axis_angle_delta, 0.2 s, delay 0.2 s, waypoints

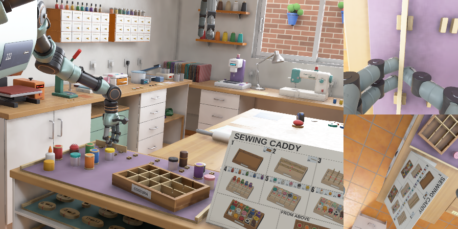R 624 4 1413, 0 0 -100, 0 100 0, 126, tips 0 -75 146, 12 74 147, -12 74 147. L 307 707 882, 3 7 -100, -47 -88 -8, 0, tips 0 9 145, 12 -8 146, -12 -8 146. Base. Camera 513 -1154 1436, 3 98 -21, 100 -1 7

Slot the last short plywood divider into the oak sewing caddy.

right position: -0.1 0.0 0.0; rotation: 0.61 -0.79 0.02 0.1
left position: 1.6 -1.8 3.7; rotation: -0.55 -0.73 -0.41 0.1; gripper: 0.1; thumb: 0.0 -1.9 -1.0; index: 0.0 1.4 -0.7; middle: 0.0 1.4 -0.7
base: 0.0 0.0 -0.1
